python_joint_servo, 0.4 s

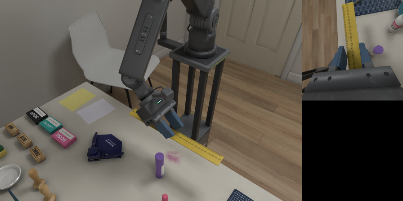R joints -7 41 101 65 57 47, 410 170 141, -3 76 -65, 100 4 -1, 33. Camera 788 434 632, -57 -52 -64, -66 75 -2
arm.servo_j([-0.122, 0.723, 1.756, 1.141, 0.994, 0.828])
arm.gripper.move(0.033)

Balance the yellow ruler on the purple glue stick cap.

arm.servo_j([-0.123, 0.740, 1.725, 1.135, 0.999, 0.843])
arm.gripper.move(0.000)
